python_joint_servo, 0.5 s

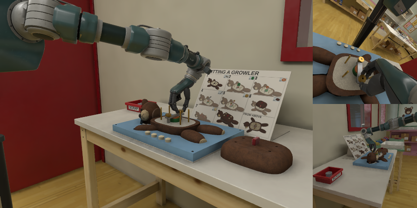R joints 73 42 -84 39 108 -107 -141, 536 -370 72, -2 -2 -100, -75 67 0, 16, tips 15 33 124, 24 66 125, 6 61 125, -10 43 56, -22 41 51. Torso joints 753. Base. Camera -390 -808 308, 84 51 -20, 51 -86 -2
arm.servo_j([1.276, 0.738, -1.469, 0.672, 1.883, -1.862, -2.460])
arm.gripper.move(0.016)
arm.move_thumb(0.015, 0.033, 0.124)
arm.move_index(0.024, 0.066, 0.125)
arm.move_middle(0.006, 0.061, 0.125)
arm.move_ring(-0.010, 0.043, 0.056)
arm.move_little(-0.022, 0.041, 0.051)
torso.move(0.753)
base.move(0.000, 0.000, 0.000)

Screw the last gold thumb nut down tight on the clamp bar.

arm.servo_j([1.128, 1.147, -1.378, 1.221, 2.124, -1.131, -1.390])
arm.gripper.move(0.001)
arm.move_thumb(0.018, 0.051, 0.117)
arm.move_index(0.023, 0.058, 0.123)
arm.move_middle(0.005, 0.054, 0.122)
arm.move_ring(-0.010, 0.044, 0.055)
base.move(0.000, 0.000, -0.001)
